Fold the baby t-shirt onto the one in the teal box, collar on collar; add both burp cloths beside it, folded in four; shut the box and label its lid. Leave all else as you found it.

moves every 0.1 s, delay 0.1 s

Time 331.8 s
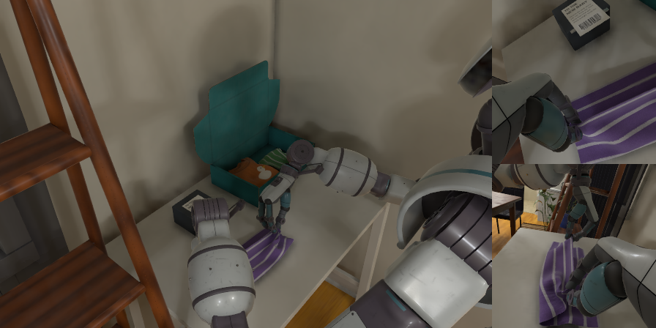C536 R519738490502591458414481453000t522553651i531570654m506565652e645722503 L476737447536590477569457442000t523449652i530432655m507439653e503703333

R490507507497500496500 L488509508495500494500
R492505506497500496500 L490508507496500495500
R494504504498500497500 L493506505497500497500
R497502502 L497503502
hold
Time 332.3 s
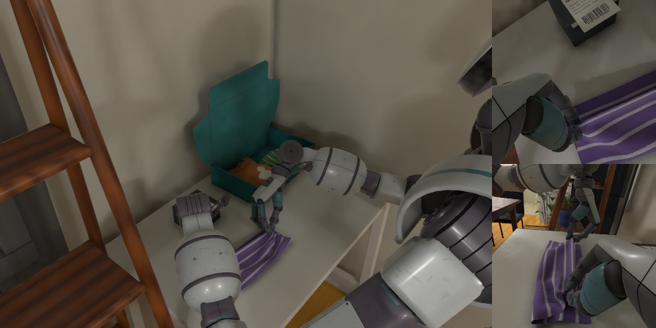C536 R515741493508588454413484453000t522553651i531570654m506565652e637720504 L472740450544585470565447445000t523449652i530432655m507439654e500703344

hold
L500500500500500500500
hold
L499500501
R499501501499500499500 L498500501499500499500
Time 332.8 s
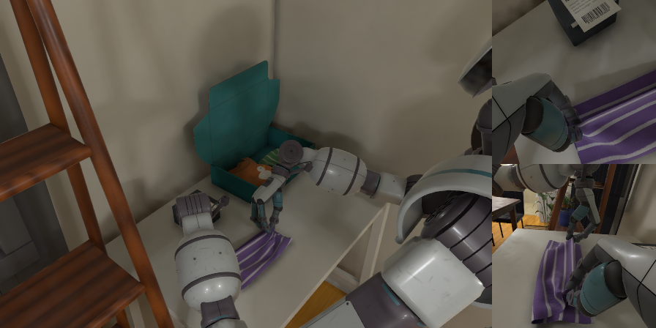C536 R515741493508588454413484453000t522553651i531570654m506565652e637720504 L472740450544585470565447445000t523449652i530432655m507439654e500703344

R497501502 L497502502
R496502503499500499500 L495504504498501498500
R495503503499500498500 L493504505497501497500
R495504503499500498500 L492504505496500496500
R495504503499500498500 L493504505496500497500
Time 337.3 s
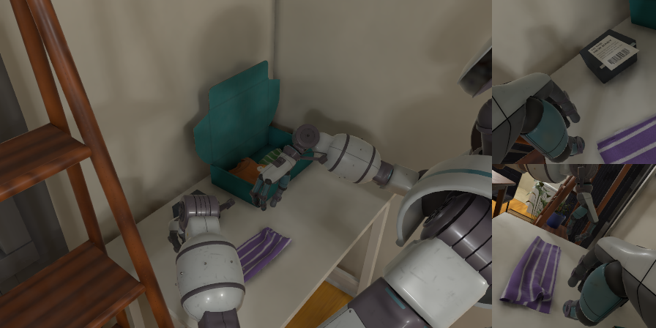C536 R514728508479595479420471447026t522535653i530581655m505581655e646719509 L455727455507600493571490430026t521465653i530419655m506418654e499699332

R503493498501500502500 L502491492502501501500
R501496499 L501494496
L500498499500500500500
L500500500
hold
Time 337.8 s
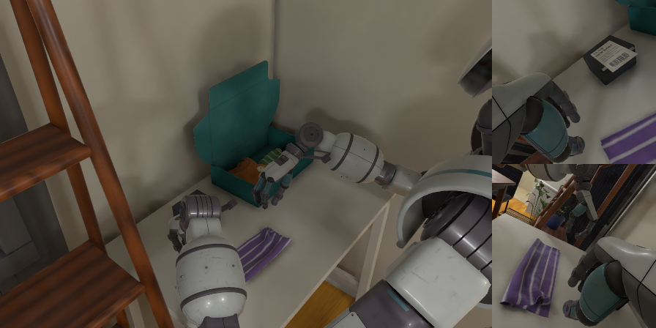C536 R515726507477595480421470447026t522535653i530581655m505581655e648719508 L456723452505600495570493429026t521465653i530419655m506418654e499697327

R500500499t500499500i500502500m500501500
R497500493501499499500t500498500 L503499497
R493500486502498498500t500499500i500501500 L507497494501500501500t500501500i500499500
R489500478503497497500t500496500i500504500m500504500 L511495491
R486501471504496497500t500499500i500501500m500501500 L514494489501500502500m500499500
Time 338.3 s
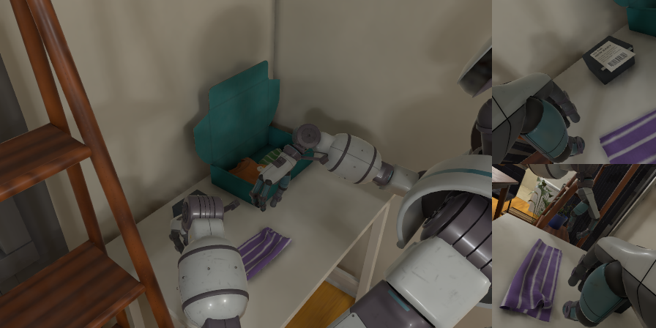C536 R513726503479596481421472445029t521533653i530583655m505583655e646719508 L458722451504600496570494429027t521465653i530418655m506418654e499696325

R485502469505495496500t500496500i500504500m500504500 L515493488502500502500
R486503470505495496500t500499500i500501500m500501500 L515494488502500501500t500501500i500499500m500499500
R487503471505496497500t500496500i500504500m500504500 L514494488502500501500
R488504472504496497500t500499500i500501500m500501500 L515495489501500501500
R488504473504496497500t500496500i500503500m500504500 L515495488501501502500
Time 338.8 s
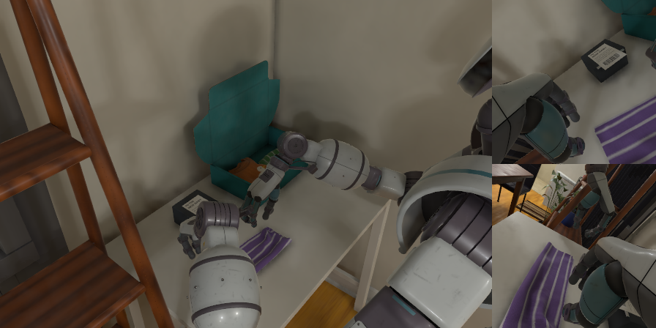C536 R506728488487599488425483437038t521529653i530587655m505587655e635718507 L465719444501600499570499429029t521466653i530417655m505417654e502695316

R488506473504497497500t500499500i500501500m500501500e480501489 L515495487502502502500
R488509472503498497500t500496500i500504500m500504500 L516496485502502501500
R489511470503498497500t500499500i500501500m501500500 L515495483501502501500
R490513472503498497500t500496500i500503500m500503500 L513496484501502501500
R491514477503499497500t500499500i500501500m500501500 L511496486501502501500
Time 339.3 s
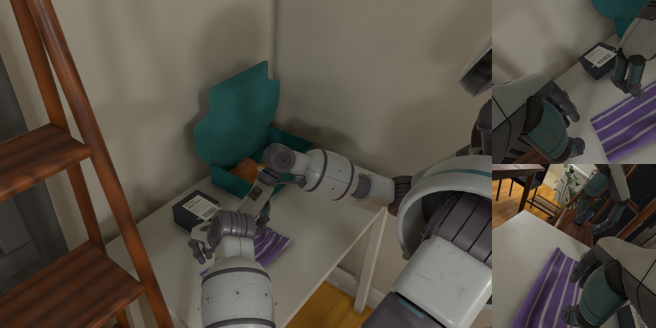C536 R499732473494600494427492432044t521526653i530591655m506590655e624719502 L473716436497600502568503427029t521467653i530417655m505417654e506691305

R493514483502499498500t500496500i500504500m500504500 L508498490501502500500
R495514489502499498500t500493500i500506500m500506500 L504499494501501500500
R497513494501499499500i500506500m500506500 L502500498501501500500
R498513496
R499513498
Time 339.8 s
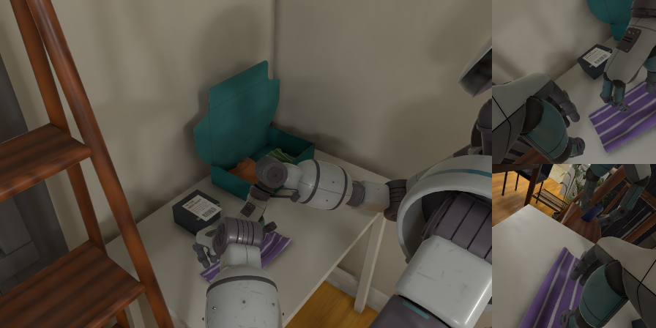C536 R496740466498600497428497430059t521518653i530598655m506598655e620720498 L475716433497600504566505425029t521467653i530417655m505417654e508687297

R500513499
R500511499
R500508499t501500500
R500504500
hold
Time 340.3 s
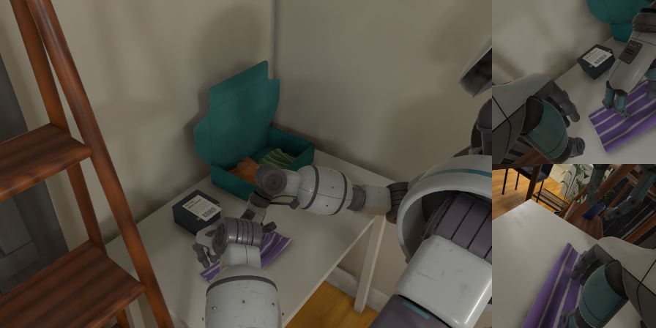C536 R496745466498600497428496430060t521518653i530598655m506598655e621721496 L475716433497600504566505425029t521467653i530417655m505417654e508687297

hold
hold
R500502500
R500504500
R500505500
R500504500
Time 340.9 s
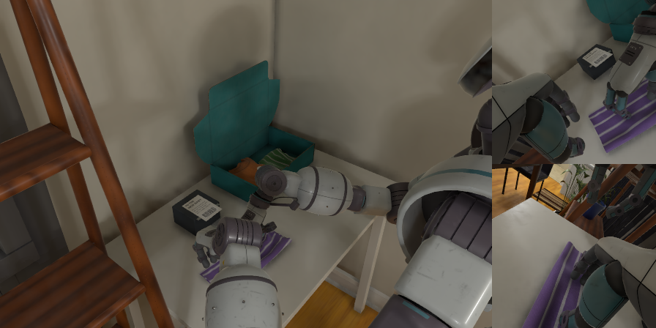C536 R496746466498600497428496430060t521518653i530598655m506598655e621721496 L475716433497600504566505425029t521467653i530417655m505417654e508687298

hold
R500502500t500502500i500498500m500498500
Rt500505500i500496500 L500500500
Rt501511499i500492499m500496499
Rt501515498i500491498m500495498
Ri500493499m500495499
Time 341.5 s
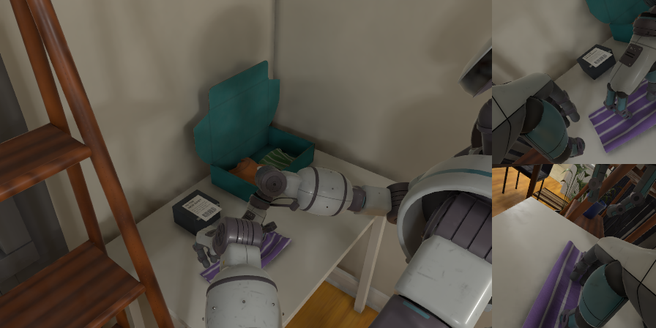C536 R496747466498600497428497430049t522525653i530592654m506595654e621721496 L475716433497600504566505425029t521467653i530417655m505417654e508687298

R499502500t500505500i500497500m500496500
Rt499500501
Rt499497501i500501501m500500501
R500502500t499494501i500504501m500501501
Rt499492501i500505501m500502501
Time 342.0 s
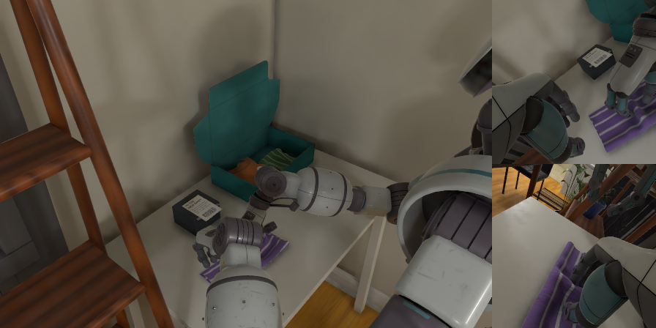C536 R496747466498600497428497430038t522531652i530588654m506591654e621721496 L475715432497600504566505425029t521467653i530417655m505417654e508687297

Rt499492501
Rt499492501m500501500
Rt499492501
hold
Rt500495501i500498500m500498500
